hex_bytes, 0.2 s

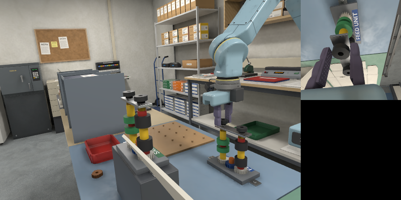R 211 198 564, -1 100 0, 87 1 49, 32. Camera 344, -2 22 98, 100 8 0

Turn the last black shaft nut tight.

82F7EF7FC8027FE48F8DC
